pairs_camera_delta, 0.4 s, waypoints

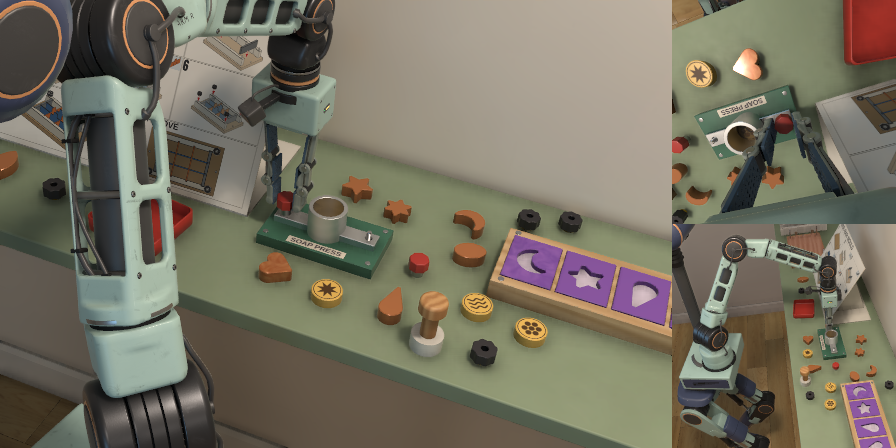R -69 -46 1329, -9 78 62, -91 -31 26, 27. Camera 1794, 9 -78 -62

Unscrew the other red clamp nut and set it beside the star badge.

rotation rx=+2.7 ry=-23.9 rz=-19.2 grip=-27
